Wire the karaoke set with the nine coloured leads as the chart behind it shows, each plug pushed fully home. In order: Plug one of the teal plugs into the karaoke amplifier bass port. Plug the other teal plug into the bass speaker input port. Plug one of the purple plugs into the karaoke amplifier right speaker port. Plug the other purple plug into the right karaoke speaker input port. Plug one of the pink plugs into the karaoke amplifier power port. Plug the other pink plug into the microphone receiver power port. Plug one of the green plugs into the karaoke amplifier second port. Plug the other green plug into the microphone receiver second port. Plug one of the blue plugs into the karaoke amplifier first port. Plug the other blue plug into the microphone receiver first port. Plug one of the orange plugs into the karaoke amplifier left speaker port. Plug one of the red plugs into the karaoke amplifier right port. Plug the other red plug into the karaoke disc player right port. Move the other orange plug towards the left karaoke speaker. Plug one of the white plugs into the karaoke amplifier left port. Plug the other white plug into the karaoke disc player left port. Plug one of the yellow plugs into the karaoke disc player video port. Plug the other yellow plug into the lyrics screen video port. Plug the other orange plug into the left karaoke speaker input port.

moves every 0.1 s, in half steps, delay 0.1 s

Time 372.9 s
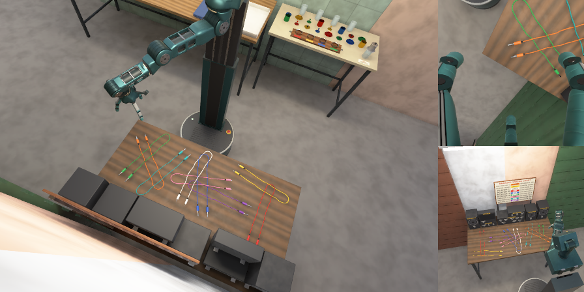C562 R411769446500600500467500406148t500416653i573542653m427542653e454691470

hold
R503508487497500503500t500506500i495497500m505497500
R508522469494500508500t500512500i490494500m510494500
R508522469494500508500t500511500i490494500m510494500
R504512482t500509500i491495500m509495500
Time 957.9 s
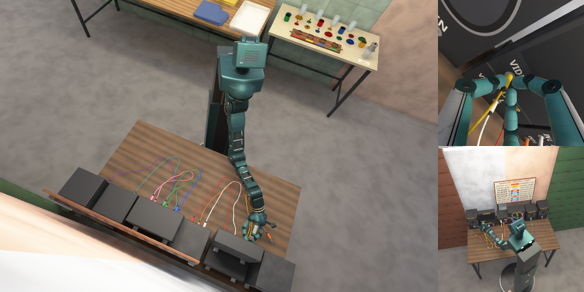C562 R575808282466537413412454514013t500483651i510506649m486508651e562802394

R553474561510488497500t500499501i504502502m498501501
R563504555516480497500t500498501i505503503m498501501
R568530542520476495500
R566552532520474495500
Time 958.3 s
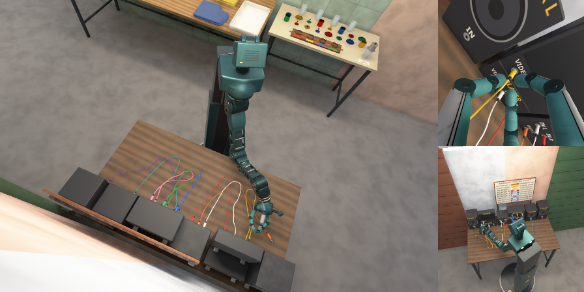C562 R587804295477545414411455500020t500481652i515509651m484509652e564804399

R563564525520474497500
R559574521520474497500i501501500
R553578517518476497500
R541574512516480499500
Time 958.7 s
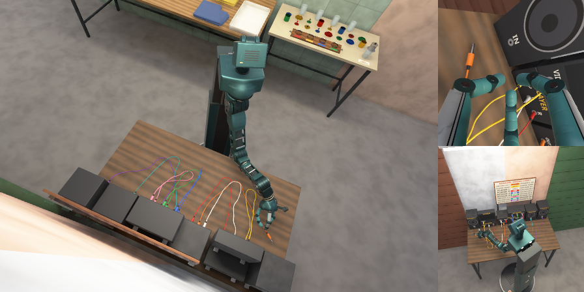C562 R600817300492556418411458480022t500481652i516509652m484510652e565804400

R532564510512486499500
R520548505508492498500
R510536505504494500500
R504520502
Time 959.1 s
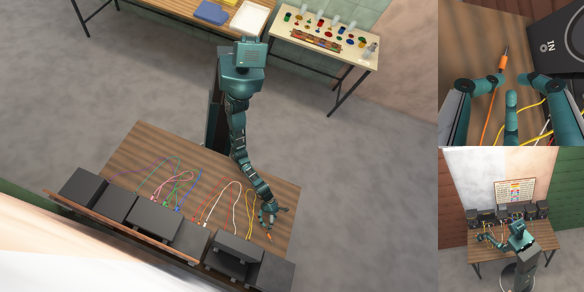C562 R607831303501564423414461467022t500481652i517510652m484510652e565804400

hold
hold
hold
R499500490500486500500
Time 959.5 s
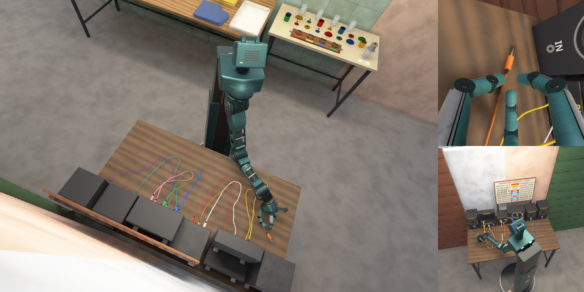C562 R608834303503564423415461465022t500481652i517510652m484510652e565804400

R499502482500474500500
R497504478502468500500
R497504480502468500500
R499502480500468500500
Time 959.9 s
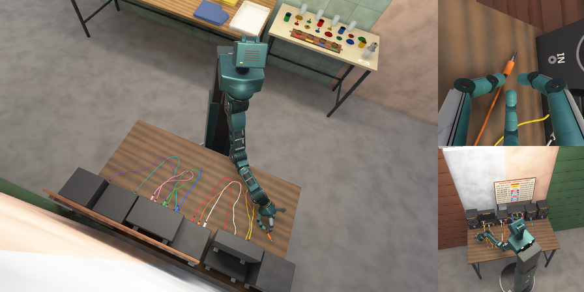C562 R608834299517564425423462450022t500481652i517510652m484510652e564803396

R499502480500468498500
R499502478502468498500
R499504478502470500500
R505510478500480500500
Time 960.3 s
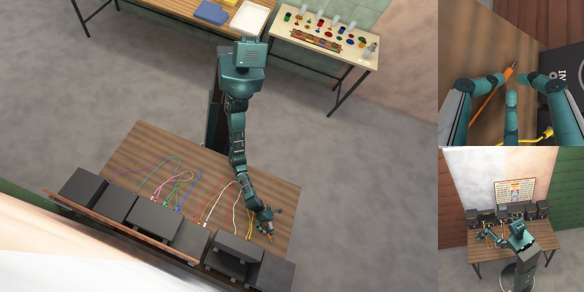C562 R608835295534564432437462433022t500481652i517510652m483510652e562798388

R511520483
R509522488
R504520494
R502518498
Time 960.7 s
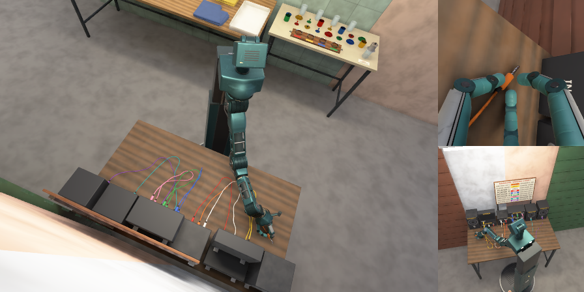C562 R610839292539564434441462429022t500481652i517510652m483510652e562794382

R500512498
hold
Rt500499501
Rt500501501i498499500m502499500
Rt500503500i496498500m504498500
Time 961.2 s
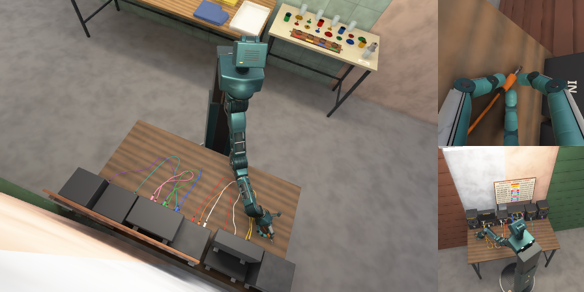C562 R610840292539564434441462429022t500481652i517510652m484510652e562793381

Rt500504500
Rt500504500i496498500m504498500
Rt500499500i496498500m499500500
R500502500t500498500i496498500
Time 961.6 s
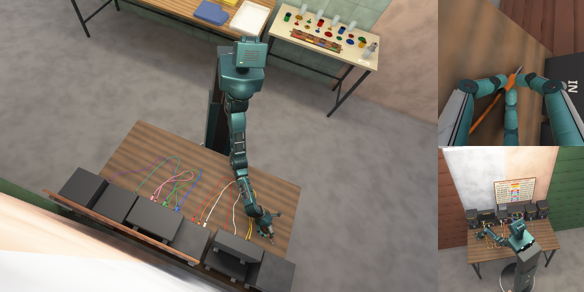C562 R610841292538564434441462429015t500485652i513508652m486508653e562793381

Rt500503499i498499499m505497498
Rt500507498i495497496m509495496
Rt500509496i492495494m512493494
R500496500
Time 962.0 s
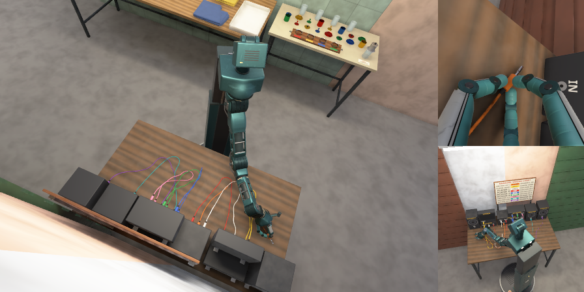C562 R610841292538564434441462429009t500486652i508505650m487508652e562793381

R500490500t500505498i499500500m508496496
R500480498t500504498i503502502m507496497
R500472500t500505498i502501502m508495496
R500464500t500503499i503502502m505497498
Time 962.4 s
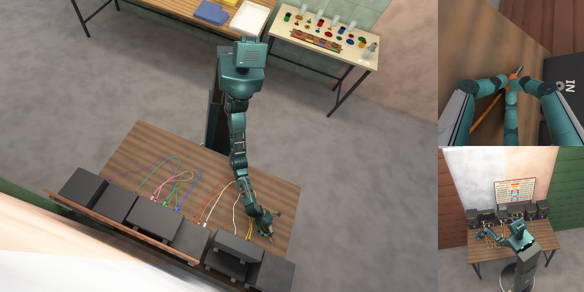C562 R610839292538565434441462429007t500486652i505503648m487507652e562793382

R500466500
R500478498
Rt500504498
R500498500
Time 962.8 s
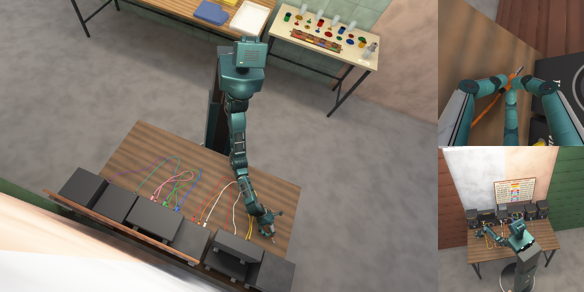C562 R610832292538565434441462429010t500485652i508505650m487508653e562793381

hold
R500498500500502500500
R500484500498506500500
R502472502498514500500
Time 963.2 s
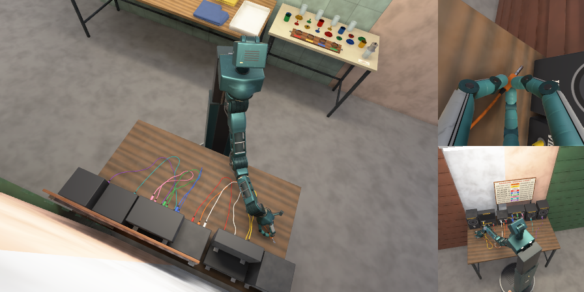C562 R610832291538564434440462429010t500485652i508505650m487508653e562793381

R502474502496522498500
R504480502494530498500
R502486500492534498500
R504490500492534500500
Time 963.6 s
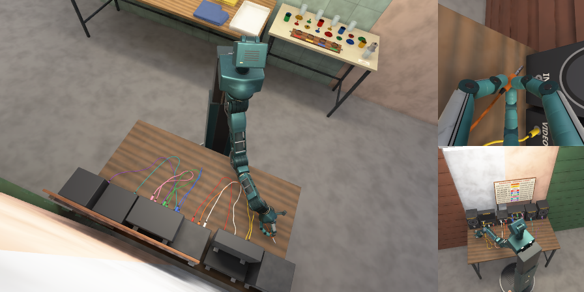C562 R610826292525562425428461443010t500485652i508505650m487508653e565797387

R502494502494534500500
R502496502492534500500
R502498502492534500500
R504498500492532500500
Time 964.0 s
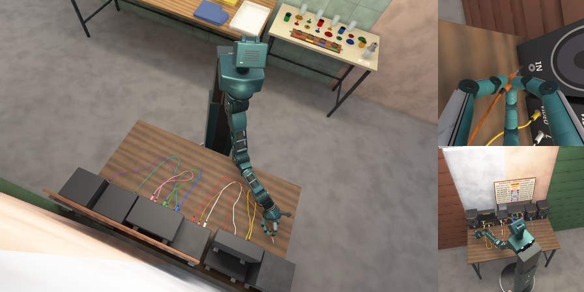C562 R610825292508558419417459462010t500485652i508505650m487508653e567799391

R504498500494528500500
R502500500494524500500
R502500500496518500500
R502500502498514500500
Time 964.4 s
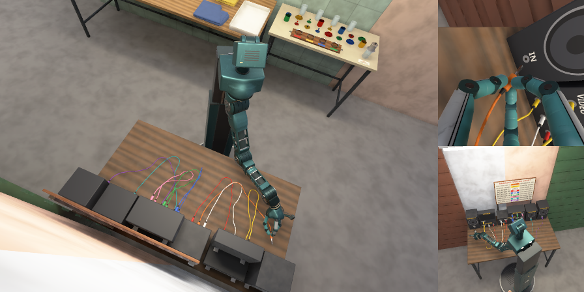C562 R610825291490554416411458483010t500485652i508505650m487508653e571800394

R500498500498508502500
hold
hold
hold
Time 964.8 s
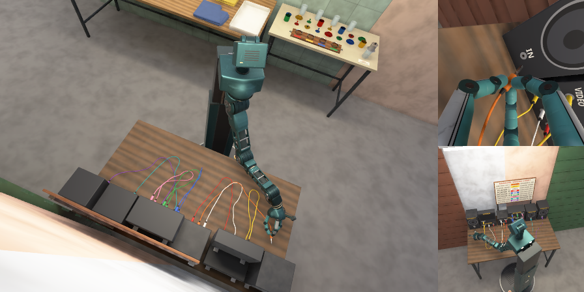C562 R610824292484553416410457490010t500485652i508505650m487508653e572800395

Re500508498
Re500516496
Re502520496
Re502522494
Re504526492
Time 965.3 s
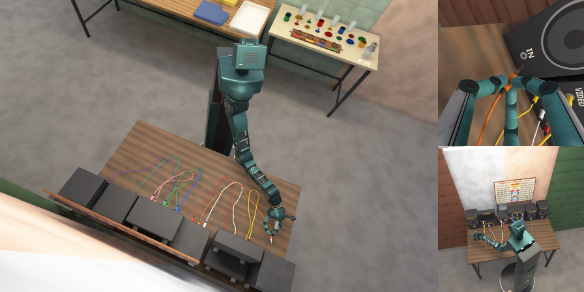C562 R610825292485553417410457489010t500485652i508505650m487508653e572803394

Re505530490
Re505532490
Re507532488
Re507528488
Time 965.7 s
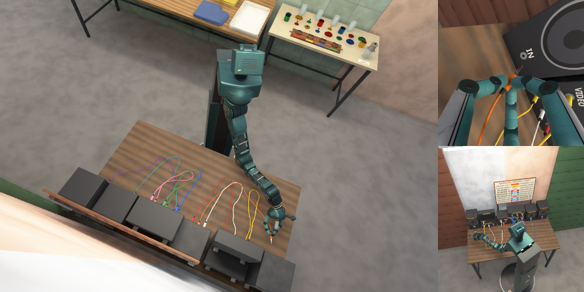C562 R610825292485553416410457489010t500485652i508505650m487508653e573809392

Re507524490
Re505522490
R500502500e504518492
Re502512494
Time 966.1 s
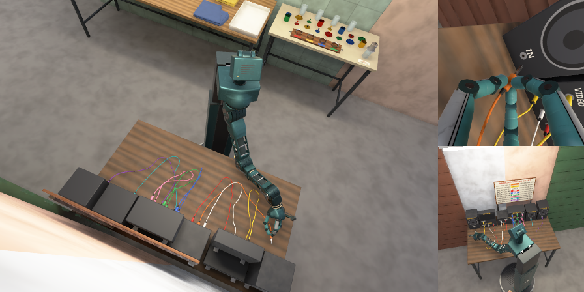C562 R610824292485553416410457489010t500485652i508505650m487508653e574815390

Rm505496497
hold
Rm505496497
Rm504496498
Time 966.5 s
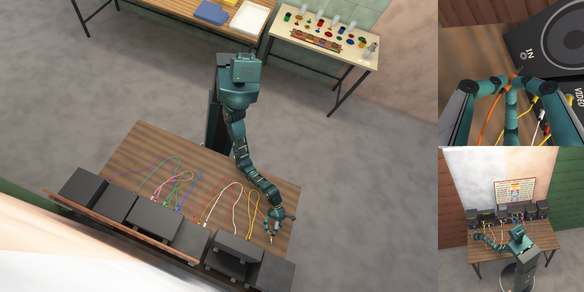C562 R610824291485553416410457489010t500485652i508505650m487507653e575816390

Rm504496498
Rm504496498
R502504494504506498500m505496497
R505508484508512496500m505496497
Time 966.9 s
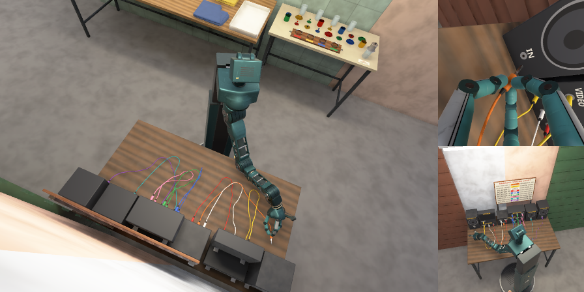C562 R610825291484553417410457490010t500485652i508505650m487508653e575816389

R506514470512518497500m505496497
R504518458514524497500m504496497
R501518450512522495500m505495497
R493518448510518495500t500505498i499499499m506495496
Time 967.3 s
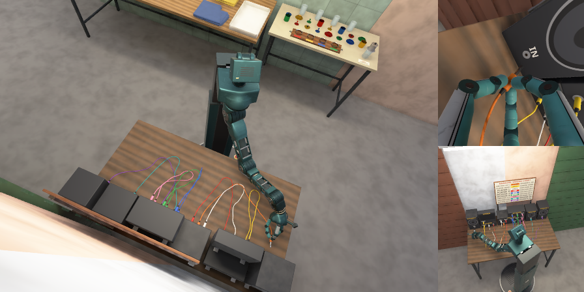C562 R611828286475560424408460498010t500485652i508505650m487508652e579810383

R488514453508510496500t500506498i498499499m507494496
R490508463504504498500t500507497i497498498m508493495
R493504480i496498498m509493495
Rt500504498i501500500m506495497
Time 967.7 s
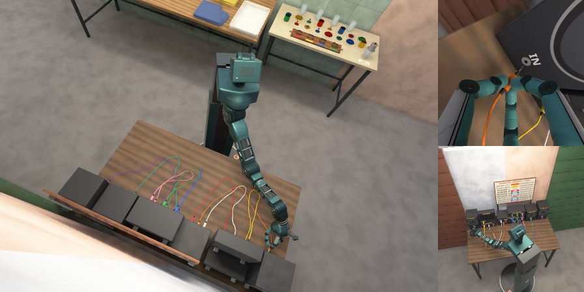C562 R609831276470565430408462504008t500486652i506504649m487507652e581800375

Rt500503499i503502502m504496498
Rm504496498
Rm504496497
Rm504496497
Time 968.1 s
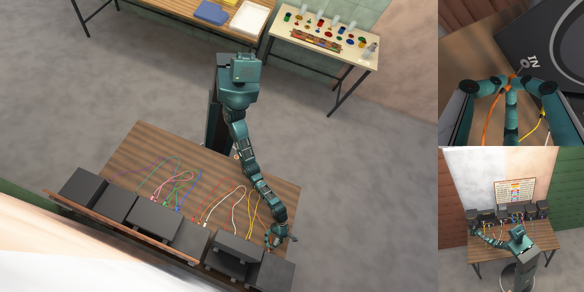C562 R609831275470565430408462504009t500485652i508504650m487508652e580800374

Rm504496498
R498500496502500498500m504496498
R495498490504502498500m504496498
R495498490m504495498
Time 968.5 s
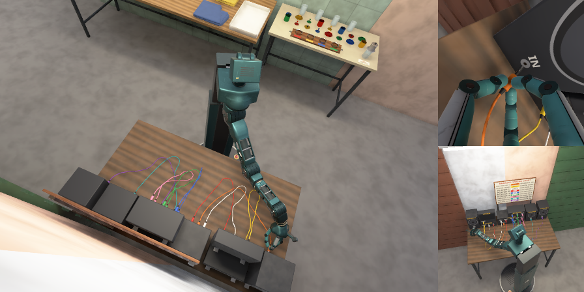C562 R609831275471565430407462504010t500485652i508505650m487508652e580799374

R496500492m504495498
R496500492m504495498
R497498490m504495497
R496500494m504495497
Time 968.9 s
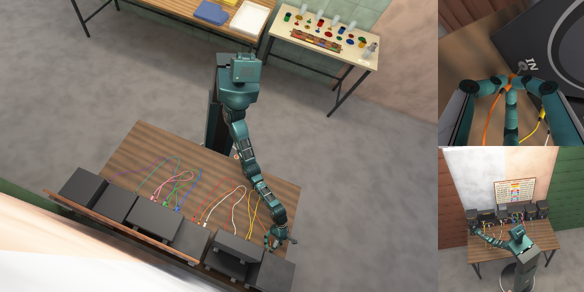C562 R608831273470566431407463504010t500485653i508505650m487508653e580797372

Rm504495498
Rt500504498m504496498
Rm504496498
Rm504495497
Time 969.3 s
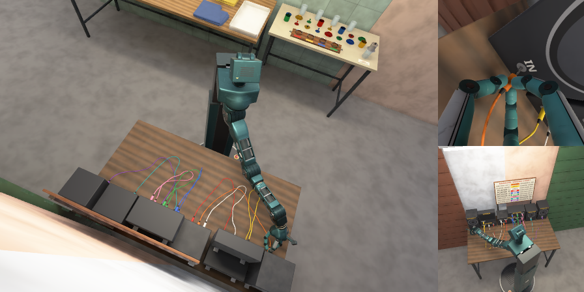C562 R607831272470566431407463504010t500485652i508505650m487508653e580796371

Rm504495497
Rm504495497
Rm504495498
Rm504495498
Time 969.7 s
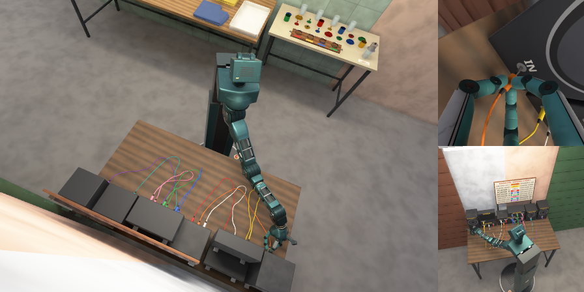C562 R607831272470566431407463504010t500485652i508505650m487508652e580796371

Rm504495498
R500500498m504495497
R496500492m504495497
R495498488m504495497
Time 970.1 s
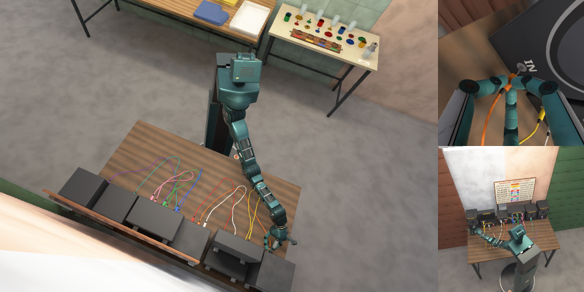C562 R607831272470566431407463504010t500485652i508505650m487508653e580796371

R496500492m504495498
R498498496m504495498
Rt500505498i499500499m505495497
Ri498499498m506494496
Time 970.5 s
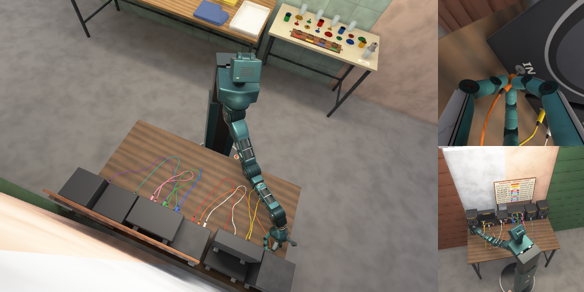C562 R607831270470566432407463504010t500485652i508505650m487508653e580794370

Rt500506497i497498498m507493496
Rt500504498i498499499m505495497
Rt500501500i501500501m501499500
Rt500499500i503502501m499500500
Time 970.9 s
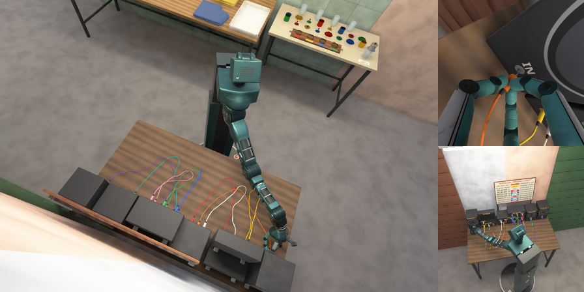C562 R607831270470566432407463504008t500485652i506503649m487508652e580794370

Rt500498500m499501500
Ri503502501m499501500
hold
R502502502498500500500
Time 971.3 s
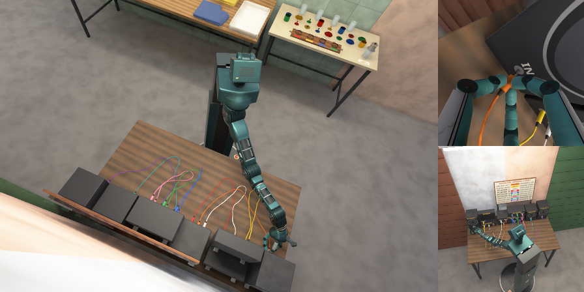C562 R606831270470566431407463504013t500483652i509505650m485509653e580794370

R502506502488500505500
R502510504477498511500
R502512504473498511500
R500510504473498511500
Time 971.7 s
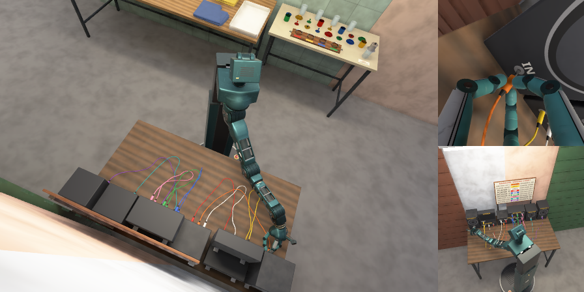C562 R607832270467555423409459509014t500483652i510506650m485509653e580801375

R500510504473500513500
R500510504471500512500
R502510504471498510500
R502510504477498509500
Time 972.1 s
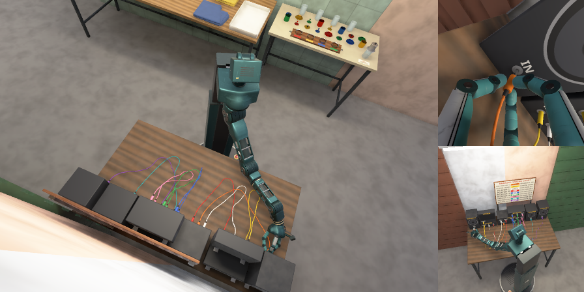C562 R607833271464537414413454516014t500483652i511506650m485509653e580806380

R500506502488500507500
R500504500i498499499
R500502500500500500500
Rt500503500i502501501m504498499
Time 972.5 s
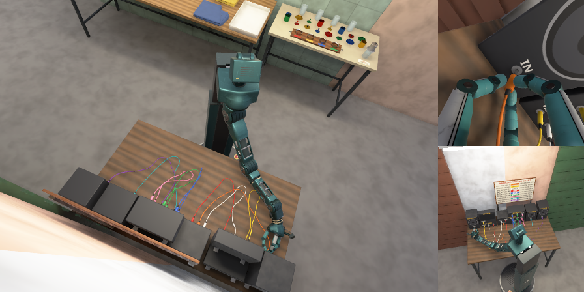C562 R607834271463529412414452520015t500483652i511507651m485509653e580809383

Rt500504501i503502502m505497500
Rt500504500
Rt500501499i499500500m502499499
Rt500509494i486492492m512493492
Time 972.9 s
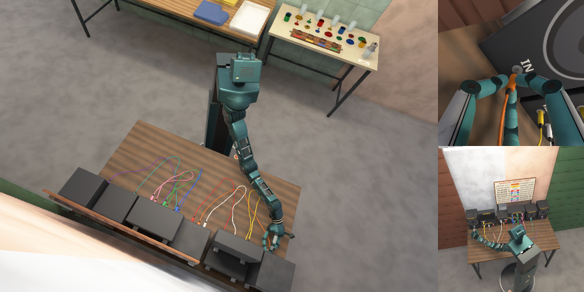C562 R607834271463529412414452520013t500486653i514508653m488507653e580809383

Rt500518490i476486484m522488484
Rt500521487i473484479m526485480
Rt500514493i481489488m518490488
Rt500514492m519489487
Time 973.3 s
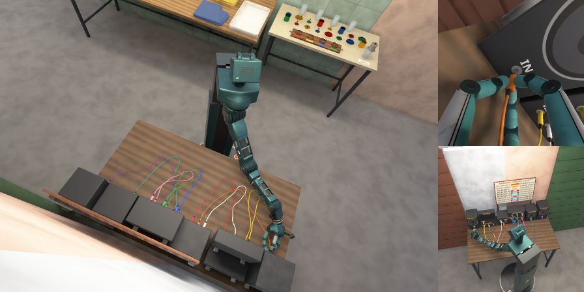C562 R607834271463529412414452520008t500488651i511507651m490506651e580809383

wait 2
R502498500
R502496498
R500496494
R498498492
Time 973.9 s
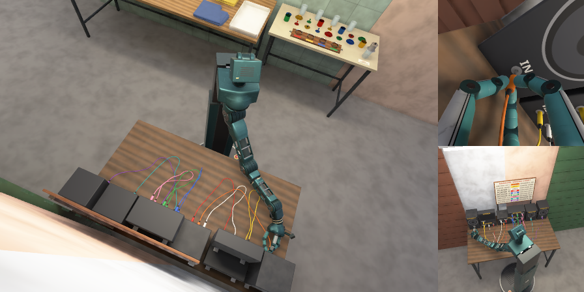C562 R607834271463529412414452520009t500488651i512507651m490506651e580809383

R497498490
R495500488t500517491i479488486m521488486
R495500486t500519489i477486483m523486483
R493500484t500521487i474485481m526485480
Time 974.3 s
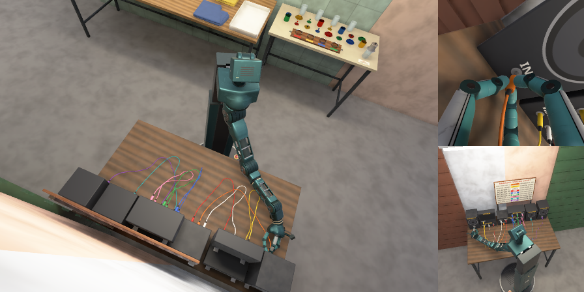C562 R607834269463529412414452520008t500488651i511507651m490506651e580807381

R493500484
R495498486
R493498484
R493498482
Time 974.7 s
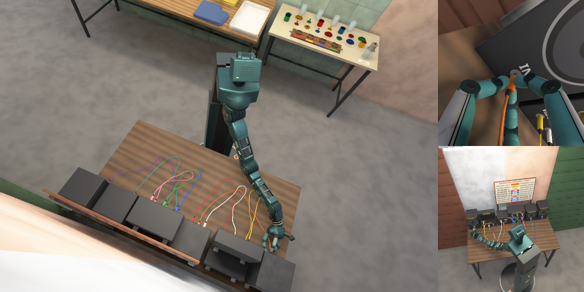C562 R606834268463529412414452520008t500488651i511507651m490506651e580806380

R493498482
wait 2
R491496483
hold
R489494483
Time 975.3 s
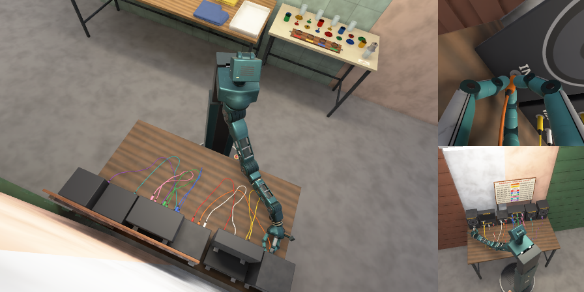C562 R606834268464530412414452519008t500488651i511506651m490506651e580806380

R489494481
R487496479
R487496477498500500500
hold
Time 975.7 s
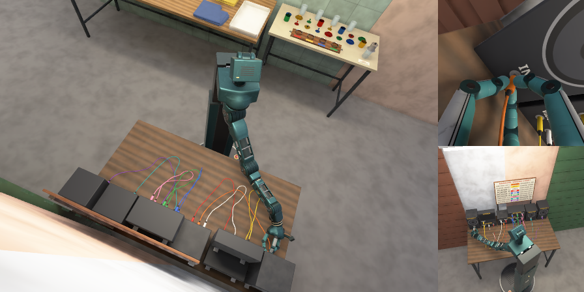C562 R606834268464530412414452519008t500488651i511506650m490506651e580805379

hold
hold
hold
R493494488
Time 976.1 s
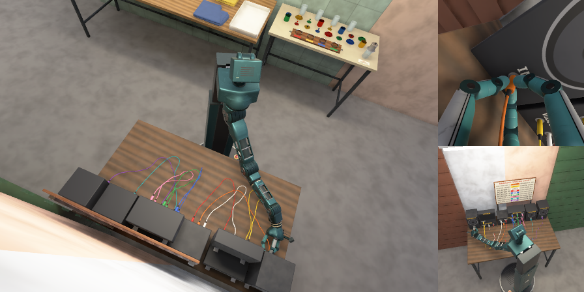C562 R605834266464529412414452519008t500488651i511506650m490506651e580805379

R491494483
R489494483
R489496481
R489498481
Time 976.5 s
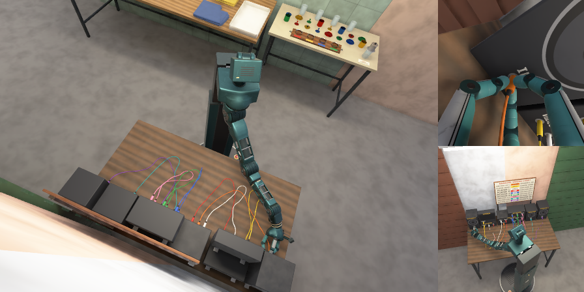C562 R605834266464530412414452519008t500488651i511506650m490506651e580804378

R489498479
hold
R491496479
hold
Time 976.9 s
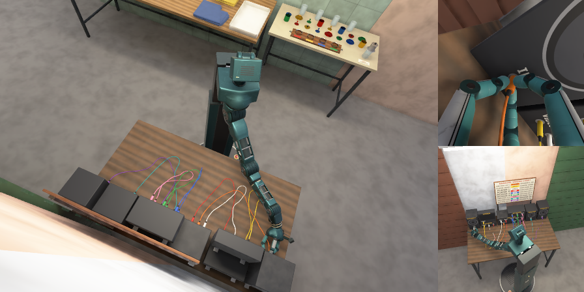C562 R605834265464530412414452519008t500489651i511506650m490506651e580804378

hold
R495496490t500518489i477487484m523487483
R498496500t500507495i488493493m512493492
R500496502t500496500i502501500m498501499
R500494502t500492502i507504502m493504502
